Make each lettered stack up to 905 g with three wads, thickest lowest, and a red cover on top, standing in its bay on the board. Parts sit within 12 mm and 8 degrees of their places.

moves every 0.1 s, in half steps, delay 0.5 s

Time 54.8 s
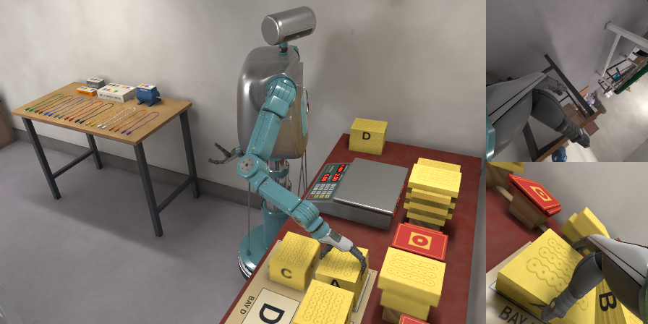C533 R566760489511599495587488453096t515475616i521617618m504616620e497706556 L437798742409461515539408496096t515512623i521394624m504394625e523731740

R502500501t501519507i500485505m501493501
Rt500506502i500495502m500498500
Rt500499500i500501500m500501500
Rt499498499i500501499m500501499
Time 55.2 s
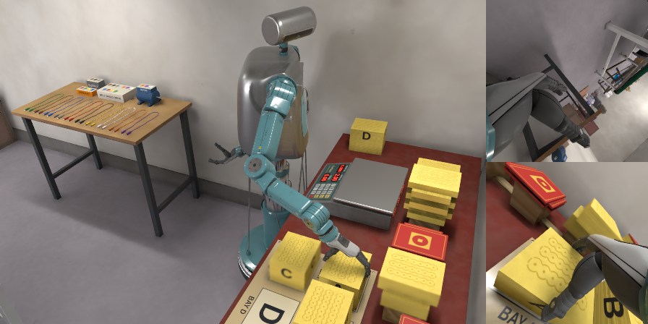C533 R568762487502600500588498453096t515475616i521617618m504616620e501704552 L438798742409461515539408496096t515512623i521394624m504394625e523731740

Rt498497498i500500499m500501499
Rt502497498i500501499m500501498
Rt499495496i500504496m500506495
Rt500492492i500511491m500512489
Rt500493493i500509492
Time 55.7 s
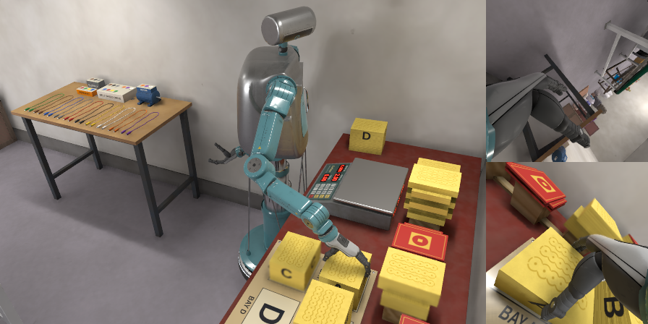C533 R568762488502600499588498453096t515475616i521619616m504618619e501704552 L437798742409461515539408496096t515512623i521394624m504394625e523731740

Rm500506495
Rt501499498m500501499
hold
hold
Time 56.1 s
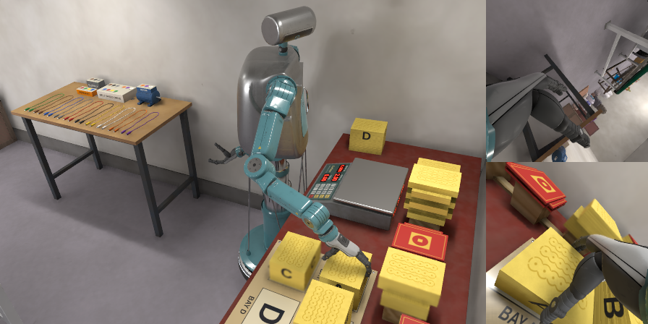C533 R568762488502600499588498453096t515469613i521622613m504623615e501704552 L437798742409461515539408496096t515512623i521394624m504394625e523731740

hold
R500496500
R500482503
R504464508500498500500
R511450526500494500500
R517442548500488500500
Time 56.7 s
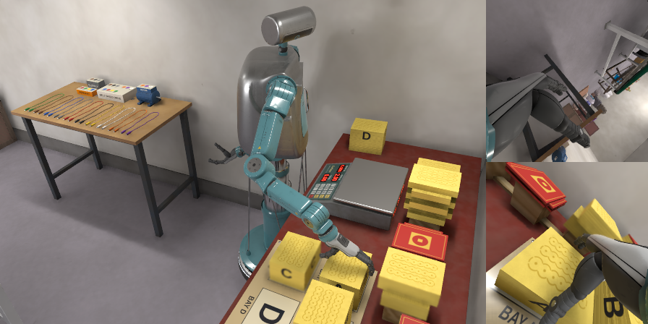C533 R568762488502600499588498453096t516464606i521630607m504631608e501704552 L437798742409461515539408496096t515512623i521394624m504394625e523731740

R525448574500482500500
R533460592502480501500
R536470602502478501500
R538474603502476501500
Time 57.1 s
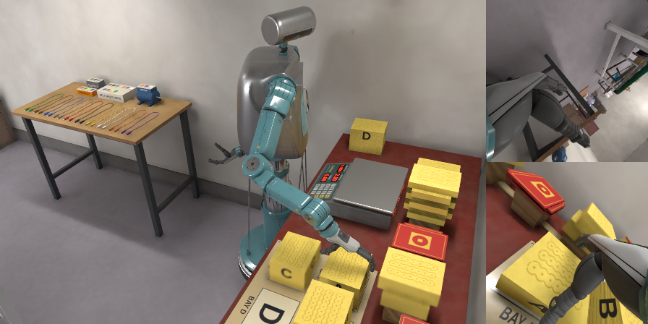C533 R569757489502600499589498454096t516464606i521630607m504631608e499703552 L437798742409461515539408496096t515512623i521394624m504394625e523731740

R536472602500476500500e490494503
R536472602501476498500
R538472603503476500500
R537472600503478500500
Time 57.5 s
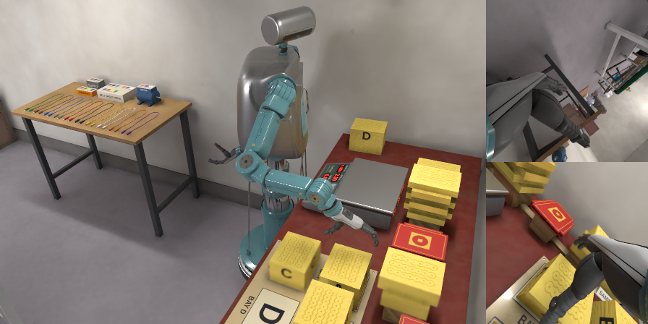C533 R576746508501600499595498467096t516464606i521630607m504631608e493701555 L437798742409461515539408496096t515512623i521394624m504394625e523731740

R535474593502478501500
R531478586500480500500
R526480572501484498500
R521484558503488500500
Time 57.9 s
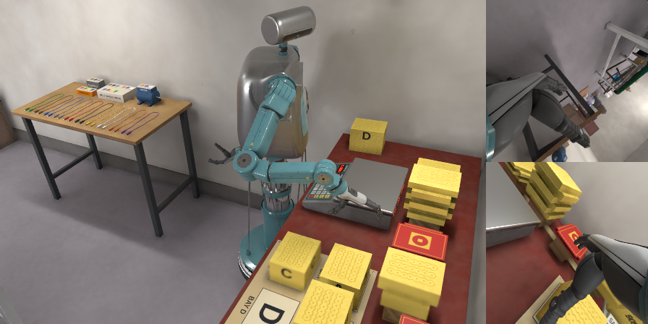C533 R584740530501600499599499485096t516464606i521630607m504631608e491701555 L437798742409461515539408496096t515512623i521394624m504394625e522730740

R512492534502492501500
hold
hold
hold
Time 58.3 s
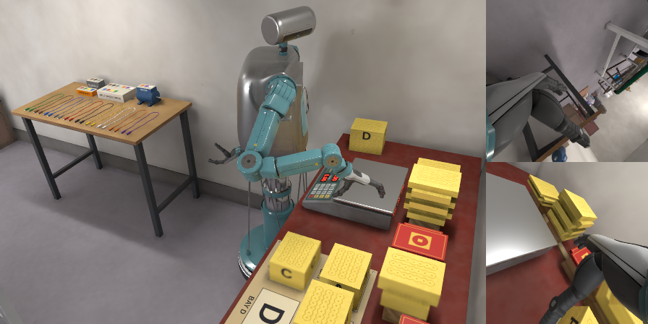C533 R590735549501600499600499499096t516464606i521630607m504631608e495700552 L437798742409461515539408496096t515512623i521394624m504394625e522730740

hold
B500500501
B502504510
B506511526
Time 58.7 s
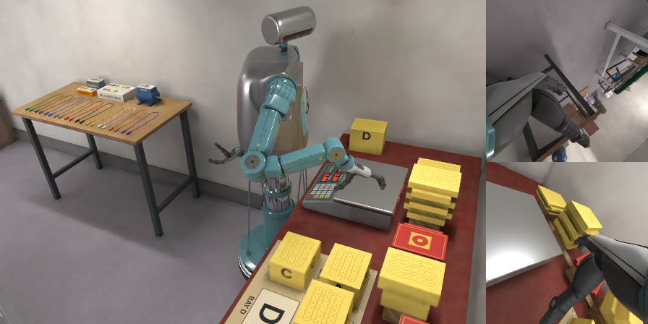C533 R592734553501600500600499502096t516464606i521630607m504631608e497699551 L437798742409461515539408496096t515512623i521394624m504394625e522730740

B509519543
B511525555
B512528561
B512528561
B511525555
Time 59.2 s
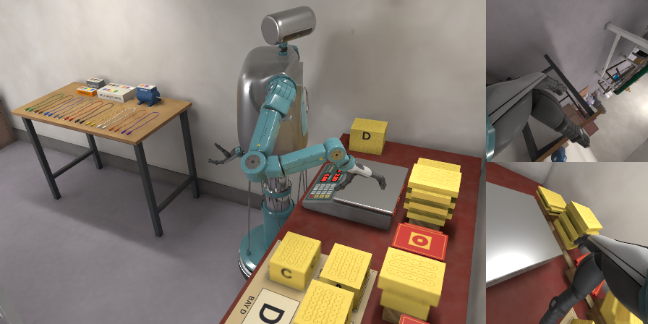C533 R595734555501600500600499504096t516464606i521630607m504631608e502700552 L436798740409461513539408496096t515512623i521394624m504394625e521730742

B509519543
B506511527
B502504512
R499500496 B504504512
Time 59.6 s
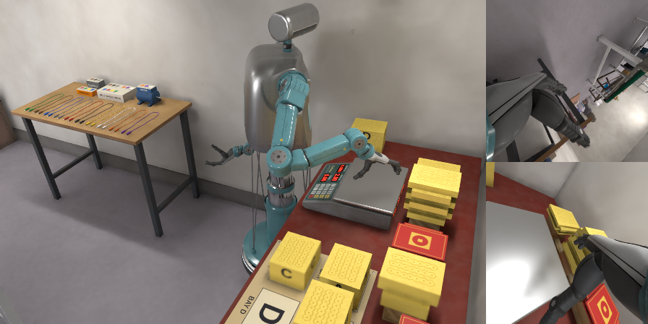C533 R619734580501600500598499521096t516464606i521630607m504631608e530699561 L432798736408461498539408503096t515512623i521394624m504394625e515730751

B509509527
B515516545
B519520558
B520522563
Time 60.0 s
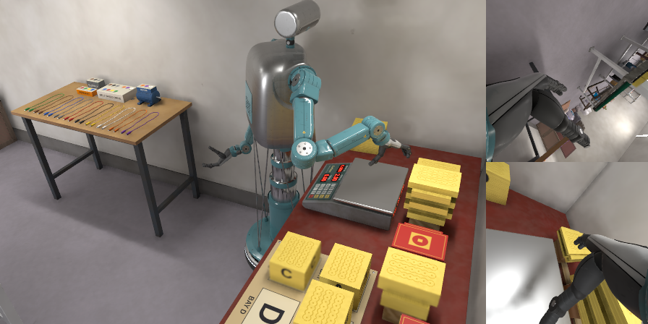C533 R634733599501600500595499532096t516464606i521630607m504631608e544699568 L429798732409461487538408508096t515512623i521394624m504394625e511730755

B520522561
B518520554
B514515542
B508508525
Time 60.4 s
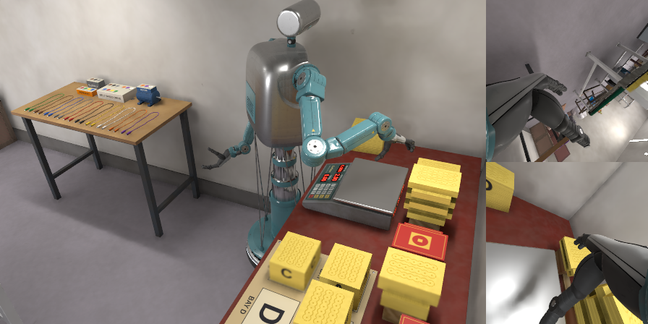C533 R646734614501600500591499541096t516464606i521630607m504631608e563699577 L429798727411461478537408511096t515512623i521394624m504394625e507730759

hold
hold
hold
hold
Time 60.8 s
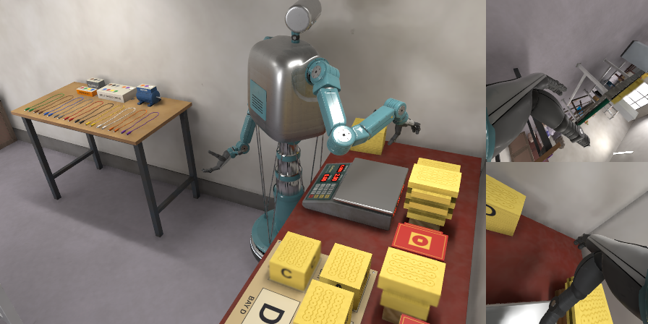C533 R662733643501600500583499555096t516464606i521630607m504631608e583699590 L430798719415461464535408517096t515512623i521394624m504394625e503730763

hold
hold
R492506528500494500500
R484512560500486500500
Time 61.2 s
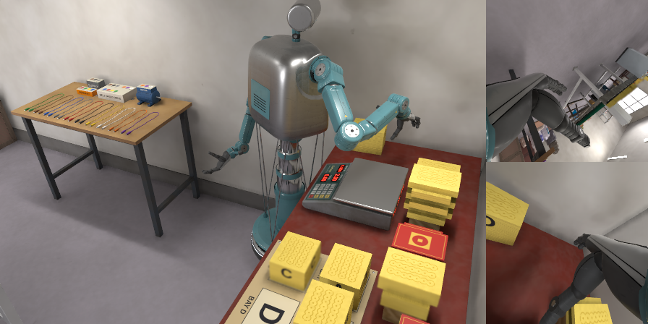C533 R666733651501600500581499559096t516464606i521630607m504631608e589699595 L431798717417461460534408519096t515512623i521394624m504394625e501730764

R478516585500482500500
R474520599500478500500
R472522606500476500500
R471522609500476500500e552534544
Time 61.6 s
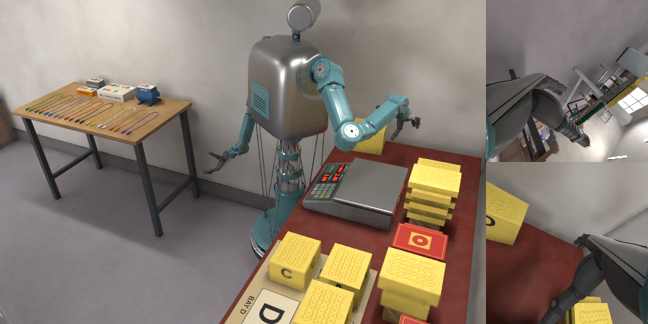C533 R665733651501600501581499559096t516464606i521630607m504631608e589699595 L431798717417461461534408519096t515512623i521394624m504394625e501730764

R471522611502476499500e545548561
R471520611502476499500e540552571
R471522609500476500500
R471522609501476502500
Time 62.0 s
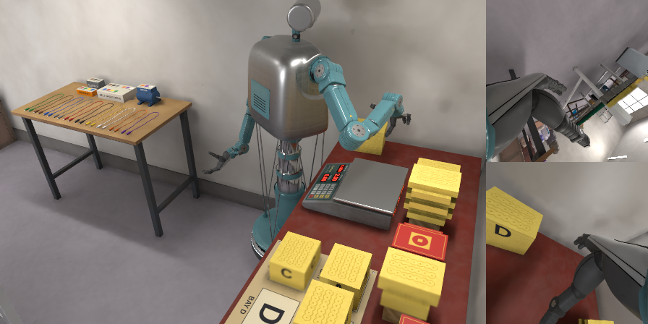C533 R660738670501600500571500570096t516464606i521630607m504631608e599702599 L431798717417461460534408519096t515512623i521394624m504394625e501730764

R473524602501478502500
R475526588502480499500
R482536565502484499500
R489544542502490499500
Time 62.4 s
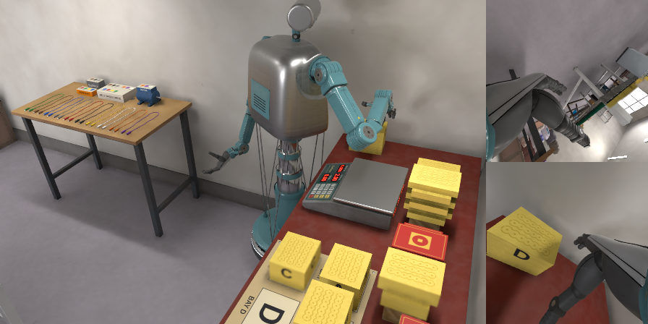C533 R654742693501600500558499582096t516464606i521630607m504631608e609712614 L431798717417461460534408519096t515512623i521394624m504394625e501730764

R493542523
R497532509500498500500
R499518503
hold
